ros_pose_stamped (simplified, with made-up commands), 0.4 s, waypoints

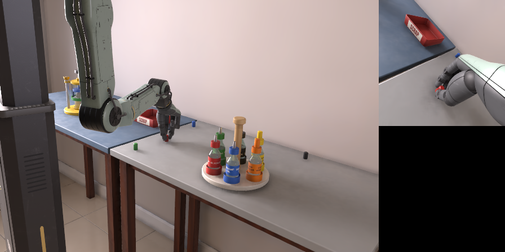R 483 274 30, 0 0 -100, 83 56 1, 4, tips 20 44 148, 31 66 150, 7 68 149, -13 49 74. Base. Camera -277 -937 561, 56 77 -32, 82 -58 4
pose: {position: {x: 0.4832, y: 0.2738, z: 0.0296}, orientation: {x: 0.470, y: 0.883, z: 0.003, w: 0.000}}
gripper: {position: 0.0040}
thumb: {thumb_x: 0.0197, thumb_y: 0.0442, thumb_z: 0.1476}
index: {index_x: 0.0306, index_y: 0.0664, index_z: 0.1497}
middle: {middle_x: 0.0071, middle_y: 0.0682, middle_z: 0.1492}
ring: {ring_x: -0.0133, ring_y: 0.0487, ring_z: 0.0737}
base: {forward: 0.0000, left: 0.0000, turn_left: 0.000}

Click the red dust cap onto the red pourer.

pose: {position: {x: 0.4797, y: 0.2321, z: 0.0652}, orientation: {x: 0.549, y: 0.836, z: 0.012, w: 0.005}}
gripper: {position: 0.0000}
thumb: {thumb_x: 0.0225, thumb_y: 0.0666, thumb_z: 0.1396}
index: {index_x: 0.0278, index_y: 0.0533, index_z: 0.1446}
middle: {middle_x: 0.0068, middle_y: 0.0567, middle_z: 0.1440}
ring: {ring_x: -0.0133, ring_y: 0.0500, ring_z: 0.0687}
